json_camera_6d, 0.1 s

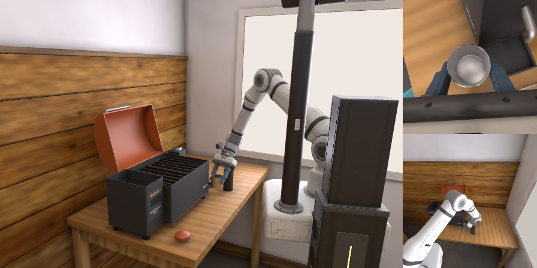R 76 223 1441, -40 89 -24, -76 -17 63, 53. Base. Camera 631, 2 -97 -23
{"arm": {"position": [0.076, 0.223, 1.441], "rotation": [-0.520, -0.433, -0.736, -0.756, -0.168, 0.633], "gripper": 0.053}, "base": [0.000, 0.000, 0.000]}

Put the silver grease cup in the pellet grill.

{"arm": {"position": [0.067, 0.224, 1.444], "rotation": [-0.521, -0.433, -0.735, -0.754, -0.169, 0.634], "gripper": 0.048}, "base": [0.000, 0.000, 0.001]}
